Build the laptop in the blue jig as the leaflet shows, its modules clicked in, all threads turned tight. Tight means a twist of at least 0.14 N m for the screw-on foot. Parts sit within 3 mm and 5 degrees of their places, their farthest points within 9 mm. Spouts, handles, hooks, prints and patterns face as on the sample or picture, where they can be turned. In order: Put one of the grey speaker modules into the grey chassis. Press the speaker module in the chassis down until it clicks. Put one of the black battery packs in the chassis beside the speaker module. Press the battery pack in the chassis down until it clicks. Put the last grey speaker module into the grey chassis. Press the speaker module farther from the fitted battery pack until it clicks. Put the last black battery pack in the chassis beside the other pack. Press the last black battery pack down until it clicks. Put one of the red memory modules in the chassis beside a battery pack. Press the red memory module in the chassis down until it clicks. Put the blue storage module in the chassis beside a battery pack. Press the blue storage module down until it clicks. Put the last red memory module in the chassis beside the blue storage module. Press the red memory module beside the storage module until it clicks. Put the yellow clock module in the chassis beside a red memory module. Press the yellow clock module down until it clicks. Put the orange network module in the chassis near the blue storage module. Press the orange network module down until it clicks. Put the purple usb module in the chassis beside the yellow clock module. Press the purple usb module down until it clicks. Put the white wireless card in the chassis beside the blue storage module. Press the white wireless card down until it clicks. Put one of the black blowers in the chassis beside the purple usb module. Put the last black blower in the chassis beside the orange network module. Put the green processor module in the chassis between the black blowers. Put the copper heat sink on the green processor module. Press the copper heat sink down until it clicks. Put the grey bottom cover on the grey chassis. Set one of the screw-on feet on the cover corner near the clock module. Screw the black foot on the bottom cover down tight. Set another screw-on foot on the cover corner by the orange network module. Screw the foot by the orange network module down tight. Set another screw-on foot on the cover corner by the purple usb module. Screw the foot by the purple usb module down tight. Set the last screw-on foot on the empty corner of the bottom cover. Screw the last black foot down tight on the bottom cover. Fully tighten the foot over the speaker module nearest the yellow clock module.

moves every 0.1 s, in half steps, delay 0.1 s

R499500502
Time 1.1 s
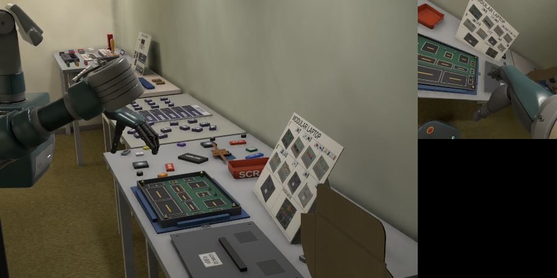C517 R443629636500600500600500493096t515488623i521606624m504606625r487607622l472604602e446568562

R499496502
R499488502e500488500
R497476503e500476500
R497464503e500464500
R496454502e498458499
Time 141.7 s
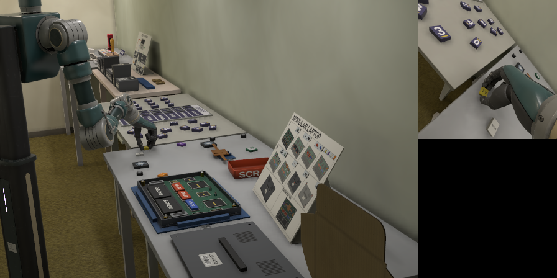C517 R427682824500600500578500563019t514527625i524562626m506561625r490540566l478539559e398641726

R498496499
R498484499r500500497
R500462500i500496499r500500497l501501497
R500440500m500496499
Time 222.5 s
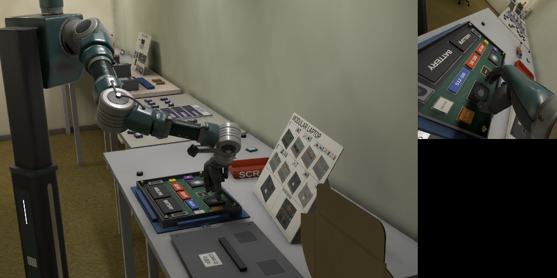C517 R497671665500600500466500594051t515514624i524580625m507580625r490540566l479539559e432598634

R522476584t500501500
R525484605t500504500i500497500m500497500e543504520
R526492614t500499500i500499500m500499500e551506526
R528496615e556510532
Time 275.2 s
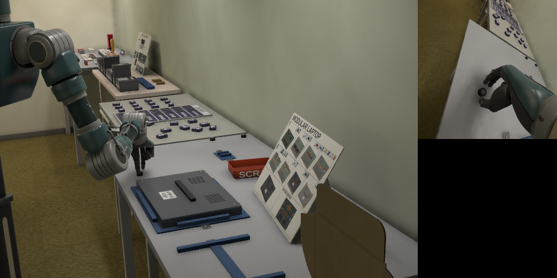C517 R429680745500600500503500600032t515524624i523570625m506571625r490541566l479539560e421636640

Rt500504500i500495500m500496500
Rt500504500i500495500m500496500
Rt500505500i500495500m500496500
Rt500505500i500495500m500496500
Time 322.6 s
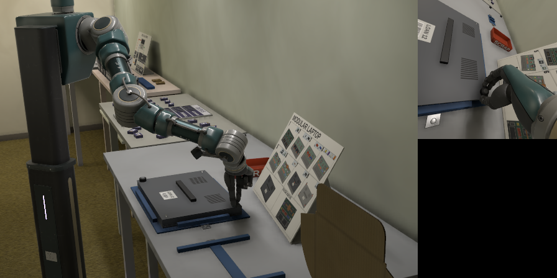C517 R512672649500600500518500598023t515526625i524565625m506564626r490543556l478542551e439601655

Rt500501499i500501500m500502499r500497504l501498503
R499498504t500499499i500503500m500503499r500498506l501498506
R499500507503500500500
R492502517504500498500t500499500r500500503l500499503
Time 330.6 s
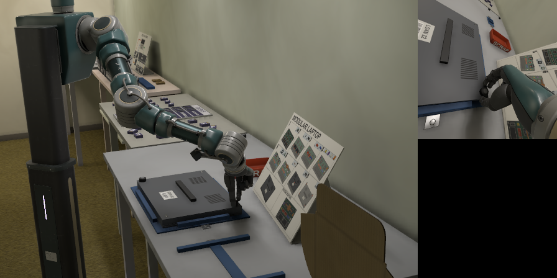C517 R512672649501600503518497598029t515525625i524569625m506569625r490540566l478539560e440602656

hold
hold
R499500504t500504500i500497500m500498500
R497502503t500506500i500495500m500496500
R497502503i500495500m500496500
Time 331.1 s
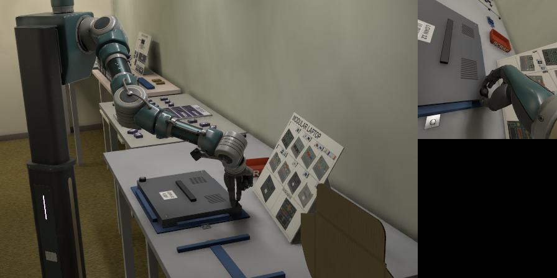C517 R512672649501600503518497598026t515526625i524567625m506568625r490540566l478539560e440602656

R497502503t500505500i500495500m500496500
Rt500501500i500499500m500501500
Rt501510497i499496499m500497499r500500499l500500499
Rt503522492i498491496m500491496r500500497l501500497
Rt504528489i498487495m500488495
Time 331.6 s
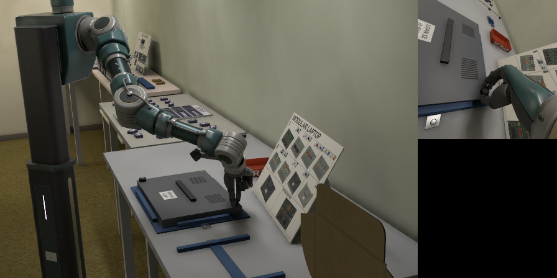C517 R512673649501600503518497598018t514531624i523563625m506564625r490540565l478539559e440602656

Rr500500497
Rt503528489i498485495m499488495r500500497l501500497
hold
R499498504500512500500t503527489i498486495r500500497
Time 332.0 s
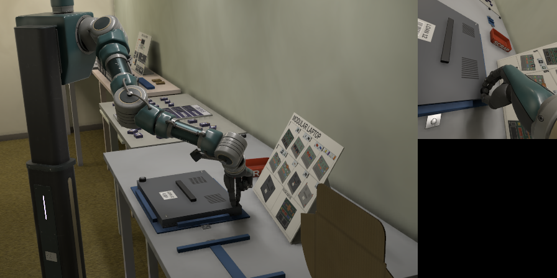C517 R512673649501600503518497598015t515532624i523562625m506563624r490540561l479539556e440602656

R499500504500532500500t503525490i498488496m500489496r500500497l500500498
R499500504500548500500t503523491i498489496m500491496l500500498
R497498503500554500500t503521492i498490497m500492497r500501498e443514495
R499498504500556500500t503520493m500492497l500501498
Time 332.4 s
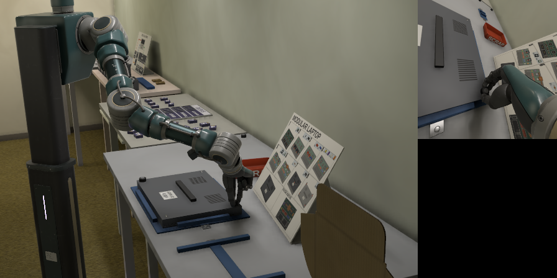C517 R512673649501600502540498592015t514532624i523562625m506562624r491540558l479539553e431604655

R500498503498556499500t503519493i499491497m500493497r499501499
R499498502498556499500t502518494r499501499
R499500502500556500500l500501499
R499500502500554500500t501517494r500501499
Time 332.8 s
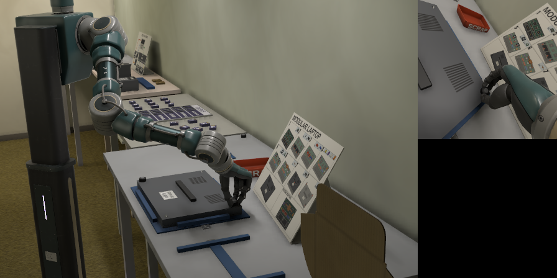C517 R512673649502600502571498570015t515532624i524562625m506563624r490541557l479540551e419607655

R499498504498554499500
R497500503498554499500e460524521
R497500503500556500500t502519494r500501499l500501500
R499500502500556500500e471528526
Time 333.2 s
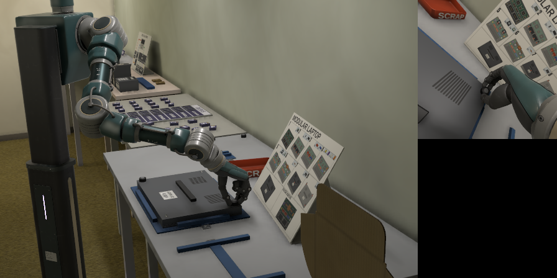C517 R512673650503600501592497539015t514532624i524562625m506563624r490542556l478541551e410610658

R499500502500556500500t502520493i498490497m500491497
R499500502500556500500
R497500503500556500500
R497502503499554502500e494534533
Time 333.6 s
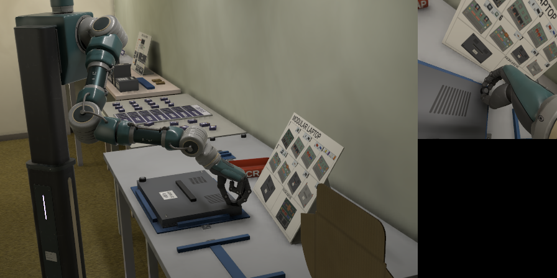C517 R512673650503600500600497501015t515532624i524562625m506563625r490543556l478542551e405616663

R497502503499554502500t502518494m500492497
R497502503499556502500
R497502503499556502500t502517495i498490497
R497504503499556502500
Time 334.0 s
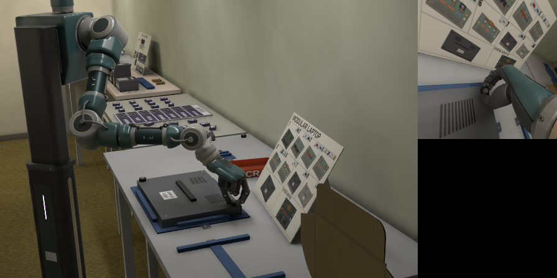C517 R512672650503600499593497463015t515533624i524562625m506563625r490543556l478542551e405625673

R496504505499554502500t502516495i498491497m500493497
R496504505499554502500t502515495
R498506506499554502500t501514495
R498506506500556503500t501513496
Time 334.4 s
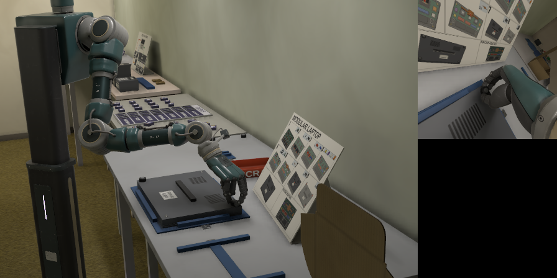C517 R512672650503600498573497431015t515533624i524563625m506564625r490543556l478542551e411633684

R498506506500556503500t502514496
R498506506500556503500t502516494i498489496m500491496
R498506506499554502500t503517494
R498506506500554503500m500490496
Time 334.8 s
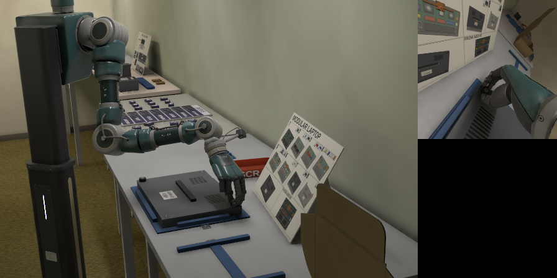C517 R513672650502600498541497409015t514533624i524563625m506564625r490543556l478542551e420637694

R497506507500554503500t503518494i498488496m500489496
R497506507500544503500t503520493i497486496m500488495
R497506507500524503500
Ri497486495m499488495
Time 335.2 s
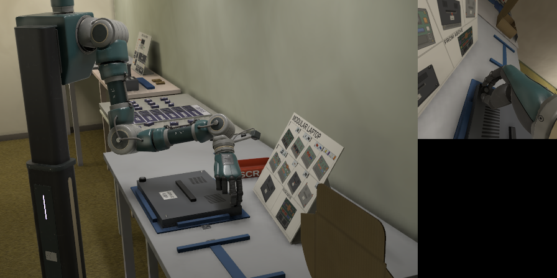C517 R513672649501600497509497400015t515534623i524564625m507564625r490543556l478542551e429638700

Rt502516495i498487496m499489496
Ri498488496m499490496
R496506505t501512496i498491497m500492497
Rt500504499i499497499m500497499
R496504505t500499500i500501500m500501500
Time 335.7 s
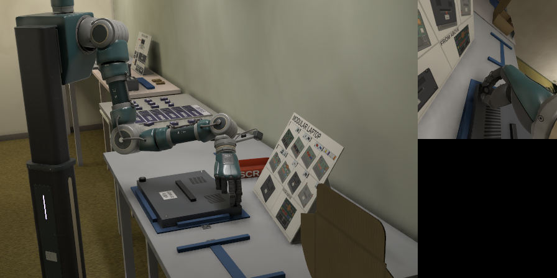C517 R513672649501600497508497400015t515534624i524564626m506564625r490543556l478542551e429638700

R496502505t500499500i500501500m500501500
R496500505t500498500i500501500m500501500
R497498503t499497500i499501500m500502500
R499496504t500494500i499503500m500504500r500499501l500499501
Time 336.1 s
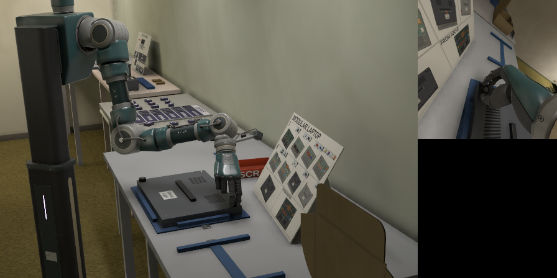C517 R512672650500600497508497400020t515532624i525567626m506566625r490543556l478542551e429638700

Rt500494500i499503499m500505500r500497503
Rt500495500i499502499m500503500r500498506l501498505
Rm501500500l501499503
Rt500498501i500499500m500498500r500500503l501499506
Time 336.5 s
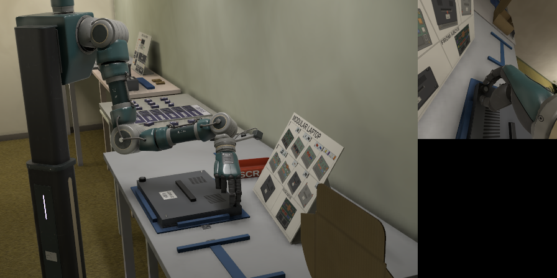C517 R512672650500600497508497400030t515526624i524570625m506571625r490540560l478540554e429638700

Rr500500502
Rr500500502l500499504
Rr500500502l500500502
R498500499r500500502l500500501
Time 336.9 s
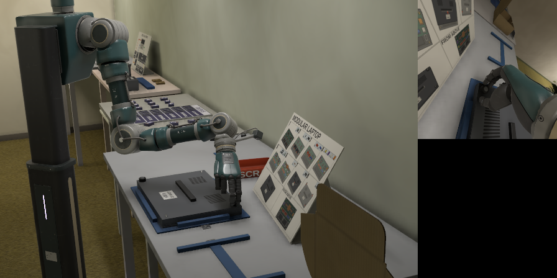C517 R512672650500600497508497400030t515524625i524570625m506569625r490540563l478539559e429638700

Rr500500502
Rr500500502
hold
R499498502
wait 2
R498500499503500500500
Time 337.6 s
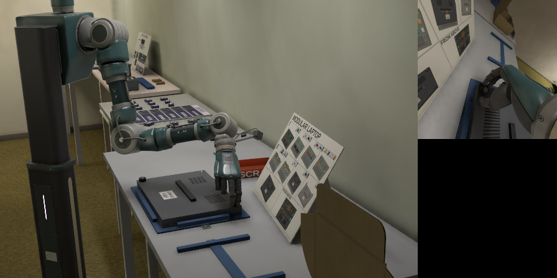C517 R512672650500600497508498400030t515524625i524569625m506569625r490540566l479539559e429638700

R497500497506478499500
R497498497506440499500e446492456
R495498496501410498500
R495496496501398498500
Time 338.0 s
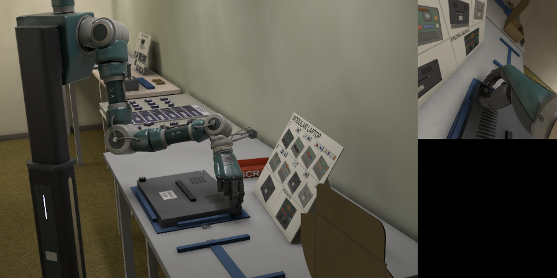C517 R512672649500600500542500409030t515524625i524569625m506569625r490540566l479539559e420637693

R498498499501396498500
R500496500501396498500e438440401
R500498500500396497500
R498496499501396498500
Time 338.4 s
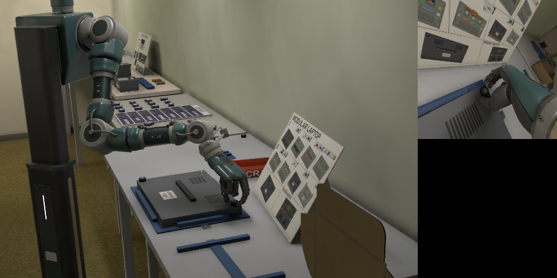C517 R512672649499600499591500459030t515524625i524569625m506569625r490540566l479539559e407626674

R500496500501398498500
R501494498501400498500e522424422
R500496500501400498500
R500496503503398500500
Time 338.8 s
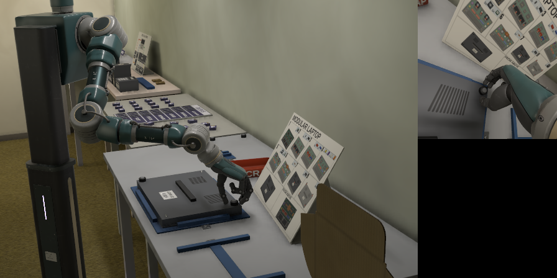C517 R512672649499600499596501528030t515524625i524569625m506569625r490540566l479539559e410611658

R501498506503396500500
R501498506501396498500
R501498506501396498500
R499496504501396498500
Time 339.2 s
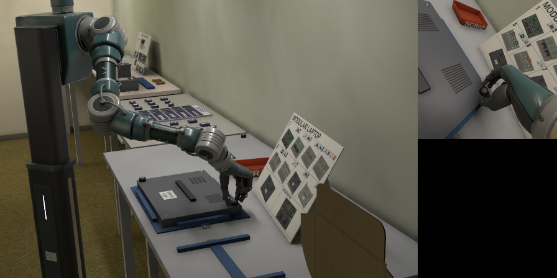C517 R512672649500600499554501584030t515524625i524569625m506569625r490540566l479539559e426605654

R500498503501414498500
R499502502500452500500
R496502502499484502500
hold
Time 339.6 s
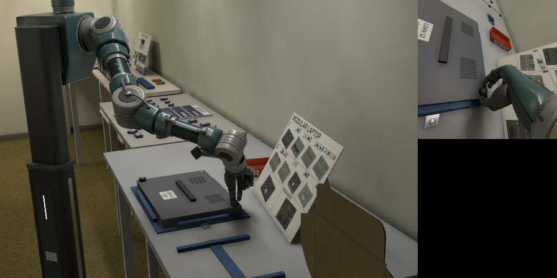C517 R512672649501600500518500598030t515524625i524569625m506569625r490540566l479539559e439601655

R497500503
hold
hold
hold
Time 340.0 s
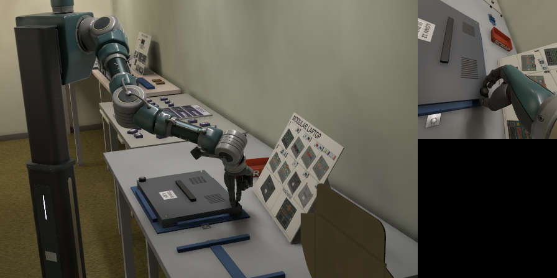C517 R512672649500600500518500598030t515524625i524569625m506569625r490540566l479539559e439601655

R497498503
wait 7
R499498504
hold
hold
R497498503
hold
hold
hold
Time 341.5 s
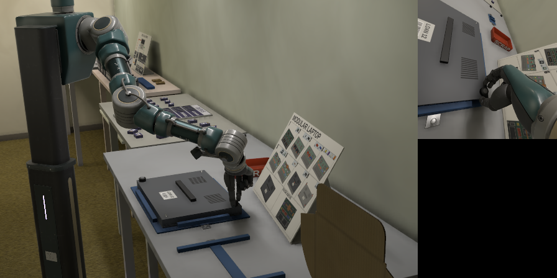C517 R512672649500600500518500598030t515524625i524569625m506569625r490540566l479539559e439601655

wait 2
R499500504503500500500t500506500i500495500m500495500
R499502504506500499500
R500502503t500506500i500495500
Rt500504500i500495500m500496500
Rt501510497i499496499m500497499r500500499
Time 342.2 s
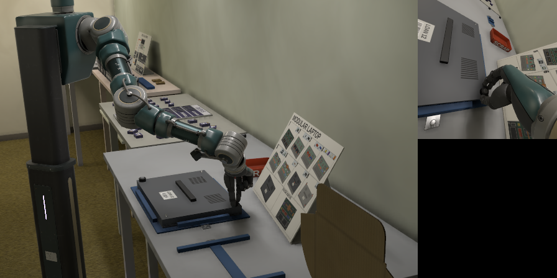C517 R512673649500600502518498598020t515529625i524564625m506564625r490540566l479539559e440602656

Rt502521492i498491497m500491496r500500497l500500498
Rt503528488i498488495m500489494l501500497
R499500504t502524490i499489496m500491495r500500497
Rt502526490i498487496m499489496r500500497l501501498
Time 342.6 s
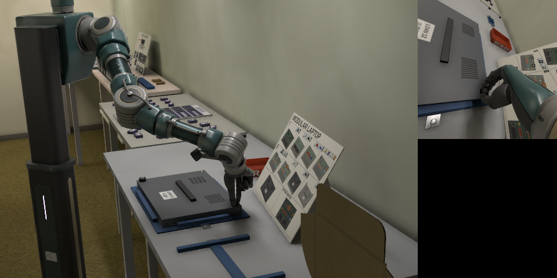C517 R512673649500600502518498598015t516532624i523563625m506562624r490540563l479539557e440602656

Rt502527489i498486495m499488495r500500497l501500498
Rr500500497l500500498
R499498504500512500500t502526490i498488496m500490496r500500497l500500498
R499498504500532500500t502524491i498489496m500491496l500500498
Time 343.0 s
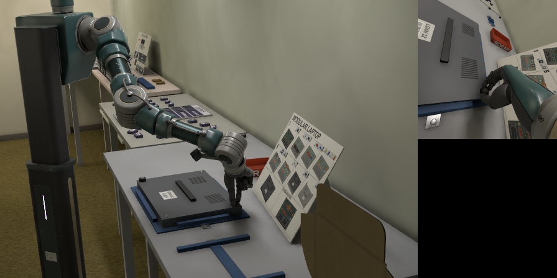C517 R512673649500600502518498598014t515532624i524562625m505561624r490540560l479540555e439602656

R497498503500548500500t502523492i498490497m500492497r500501498l500501498
R497498503500554497500t502521493i498491497l500501498
R497498503498556499500t502520493m500493497r499501498
R499498504500556500500t502518494i498491497r499501499
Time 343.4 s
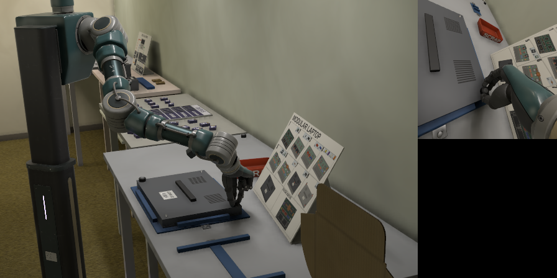C517 R512673649502600502549498587015t515532624i524562625m505562624r491541558l479541552e427606655

R500500503500554500500t502517494i499492497m500493497l500501499
R500500503500554500500r500502499
R499498502498554499500
R499498502498556499500t502519493i498491497
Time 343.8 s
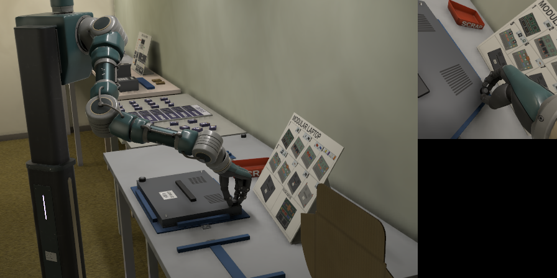C517 R512673650502600502578498563015t515532624i524562625m505562624r490542556l478542551e416609656

R499498502498556499500t502521493i498490497m500492497
R499498502500556500500t502522492m500491497
R500498503500554500500i498489497
R500500503500556500500t503522492m500491496e475522521
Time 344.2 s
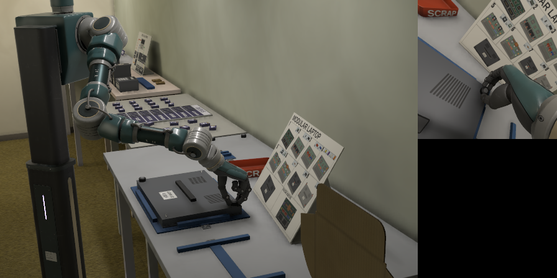C517 R512673650502600501596498529015t515532624i524563625m506562625r490543556l478542551e408610658

R500500503500556500500t503521492
R500500503500556500500t503520494i498490497m500492497
R497502503500554500500t503518494i498491497m500493497
R497502503500556500500i499492497
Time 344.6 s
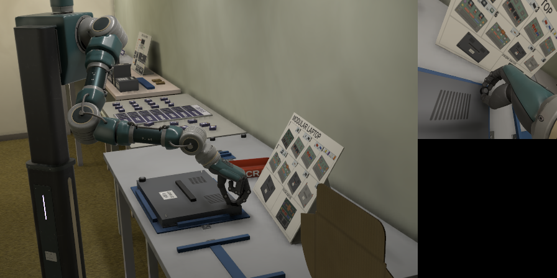C517 R512673650503600500600497491015t514532624i524562625m506562625r490543556l478542551e404617665

R497502503499556502500t505516495i499494498m500494498
R497502503499556502500t506515495
R497504503499556502500t508514496m500493497
R497504503499556502500t509514496
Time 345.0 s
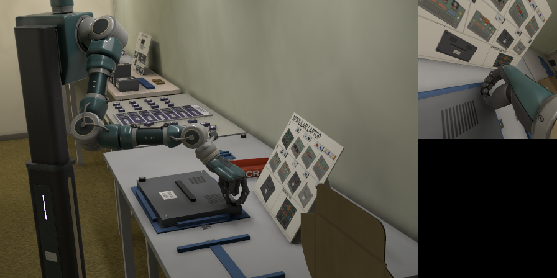C517 R512672650503600499589497455015t510532624i524562625m506563625r490543556l478542551e406627676

R497504503499548502500t510514496
R497504503500536503500t511515496i498494498m499491496
R497504503500524503500
R499504504499520502500t512516495i498492497m499490496
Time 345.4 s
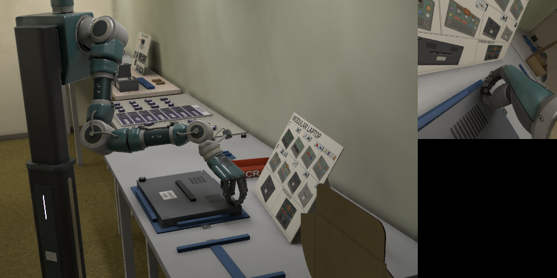C517 R512672650503600498572497431014t510533623i524562625m506563625r490543556l478542551e411632684

R499504504500518500500t513516495i497491497
R499498502500496500500m500492497
Rt513516495
hold
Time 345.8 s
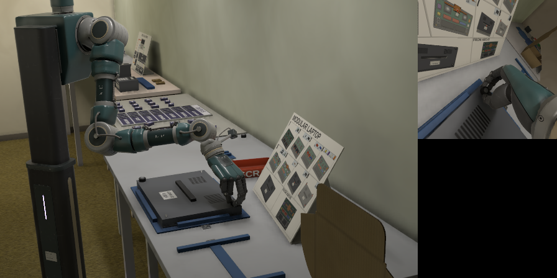C517 R512672650502600498569497428014t512533624i524563625m506562624r490543556l478542551e411633684

hold
hold
R501498506t509513496i499492497m500495498
R501496506t503504499i500497499m500498499
Rt500499500i500501500m500501500
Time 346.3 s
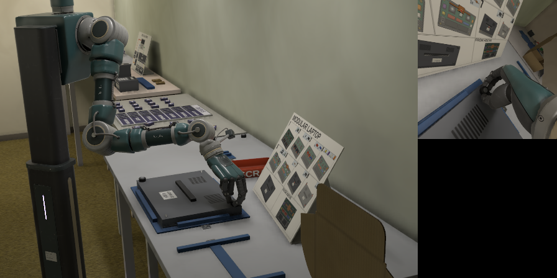C517 R512672649502600498570497429015t513533624i524564625m506562625r490543556l478542551e411633684

R502494504t500499500m500501500
R500492503t500498500i499502500m500502500
R500490503t501498500i500502500m500502500
Rt501494500i500505500m500505500r500499501l500499501
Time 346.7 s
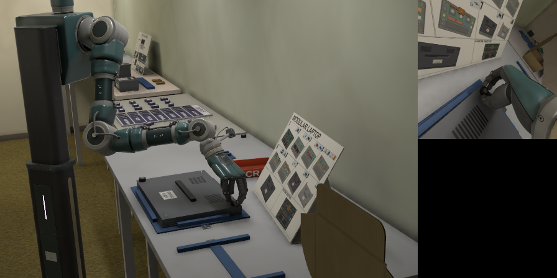C517 R512671650502600498570497429020t512530624i523566625m506565625r490543556l478542551e411633684

Rt502494500i500503500r500498504l500500503
Rr500499504l500499503
Rr500499507l501498506
Rr500499505
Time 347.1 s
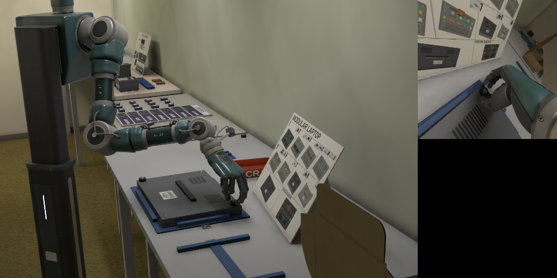C517 R512671650502600498570497429030t514524624i523569625m506569625r490541561l478540555e411632684

R499502502502500501500r500499505l500500503
R500504500505500504500r500500502l500500502
R501504498503476505500r500500502
R501502498502434501500
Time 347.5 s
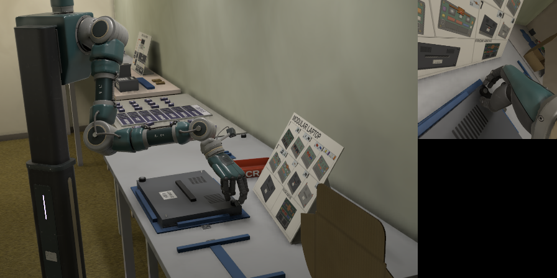C517 R513672650500600500573500432030t514524624i523569625m506569625r490540565l478540559e411631682

R498498499500400500500
R497494497501390498500l500500501
R500494497501394498500
R501496498501400498500t501500500e525426428
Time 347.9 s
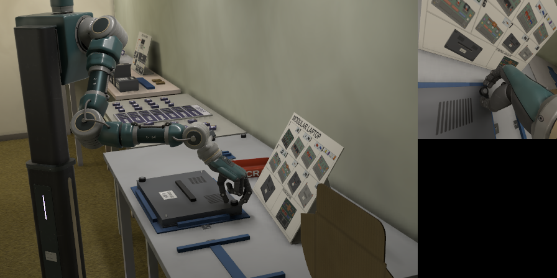C517 R512672649499600500600501496030t514524624i523569625m506569625r490540566l478539560e407615662

R502496501501404498500
R502496504503400497500
R500496503501396498500
R499498504501390498500
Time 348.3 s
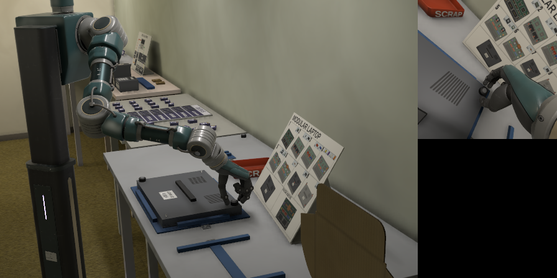C517 R512672649499600499580501560030t515524624i523569625m506569625r490540566l478539560e418607655

R501498506501386498500
R501498506501412498500
R499500504500454500500
R495502503
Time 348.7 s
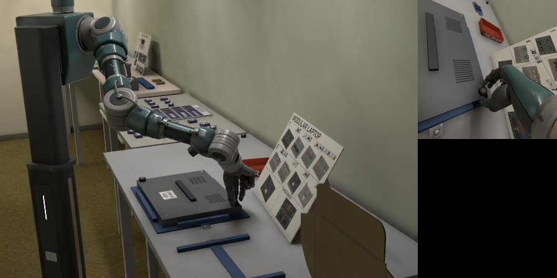C517 R513672650500600500533500594030t515524624i523569625m506569625r490540566l478539560e434603654

hold
R497500503
R499500504500500500500
hold
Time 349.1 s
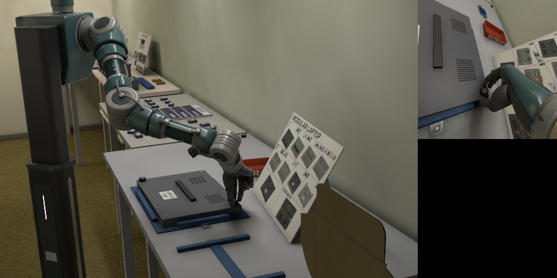C517 R512673649500600500532500595030t515524624i523569625m506569625r490540566l478539560e434603654

hold
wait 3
R499500502503500500500t500502500i500497500m500497500
R497500500504500498500t500504500i500496500m500496500
R499500502504500498500i500496500m500496500
